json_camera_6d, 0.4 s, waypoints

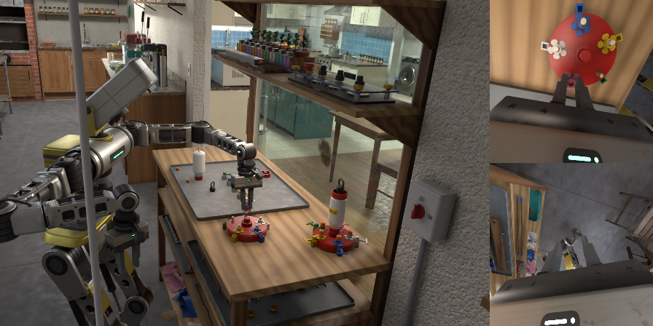R -324 287 1181, -5 94 35, -62 24 -74, 37. L 8 163 1610, 1 98 19, -93 8 -36, 16. Base. Camera 796, 5 -94 -35
{"right": {"position": [-0.324, 0.287, 1.181], "rotation": [0.780, 0.254, -0.572, -0.624, 0.241, -0.743], "gripper": 0.037}, "left": {"position": [0.008, 0.163, 1.610], "rotation": [0.365, 0.175, -0.915, -0.931, 0.078, -0.356], "gripper": 0.016}, "base": [0.000, 0.000, 0.000]}

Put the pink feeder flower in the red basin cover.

{"right": {"position": [-0.324, 0.287, 1.181], "rotation": [0.779, 0.254, -0.573, -0.624, 0.241, -0.743], "gripper": 0.037}, "left": {"position": [0.007, 0.167, 1.612], "rotation": [0.366, 0.175, -0.914, -0.930, 0.078, -0.358], "gripper": 0.008}, "base": [0.000, 0.000, 0.000]}
